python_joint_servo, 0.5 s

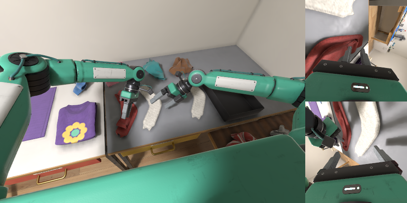R joints 61 59 -81 116 105 -45 34, 481 -132 881, -2 74 -67, 11 -67 -74, 109. L joints 87 6 -116 76 123 -102 -54, 467 45 852, -64 39 -66, -57 33 75, 29. Torso joints 630. Base. Head -12 54. Camera 127 -17 1412, 57 -12 -81, -21 -98 0
right.servo_j([1.063, 1.026, -1.422, 2.021, 1.826, -0.788, 0.586])
right.gripper.move(0.109)
left.servo_j([1.511, 0.097, -2.033, 1.330, 2.138, -1.788, -0.940])
left.gripper.move(0.029)
torso.move(0.630)
base.move(0.000, 0.000, 0.000)
head.move(-0.211, 0.942)

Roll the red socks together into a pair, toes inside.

right.servo_j([1.066, 1.027, -1.421, 2.023, 1.828, -0.790, 0.588])
left.servo_j([1.625, 0.204, -2.010, 1.581, 2.024, -1.556, -0.843])
left.gripper.move(0.040)
torso.move(0.628)
